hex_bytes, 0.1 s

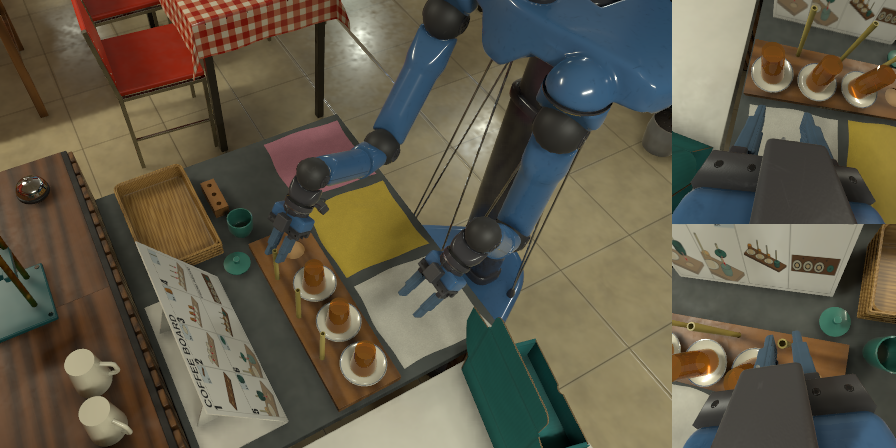R -110 1202 793, -39 81 -44, -74 0 67, 24. L 206 1178 654, -59 74 -32, -47 0 88, 51. Base. Camera 2130, 2 81 59, 100 -3 0

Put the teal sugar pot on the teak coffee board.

82D80575D800800800BD580080080080080080074C800800800
